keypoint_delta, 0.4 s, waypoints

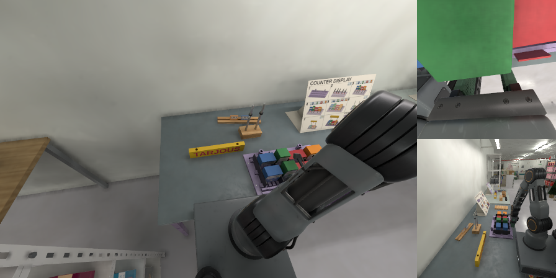R 373 646 236, -1 100 6, 99 0 17, 50. Base. Camera 709, 0 79 61, 100 0 0

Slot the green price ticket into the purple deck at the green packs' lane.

R499510503505499502495499500 B500500500
